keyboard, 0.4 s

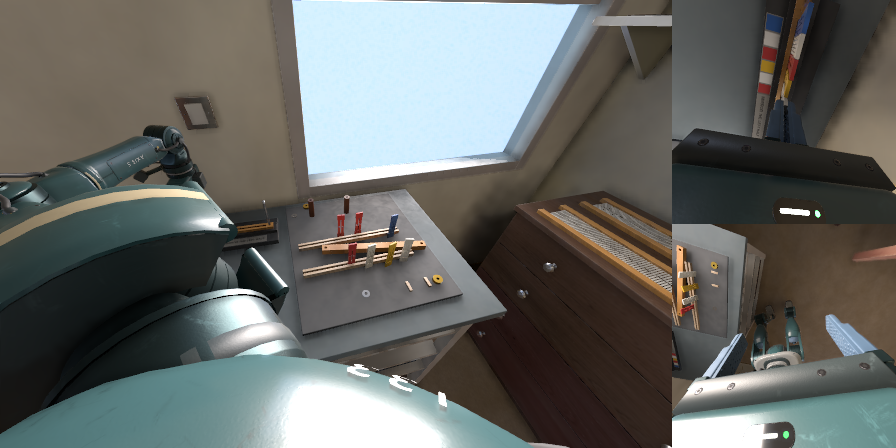R 363 75 56, 0 100 0, 68 0 -73, 110. L -404 414 522, -1 100 -1, -21 0 98, 3. Base. Head 47 42. Camera 548, 0 67 74, 100 0 0

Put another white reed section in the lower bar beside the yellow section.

L> a1 f10 x3
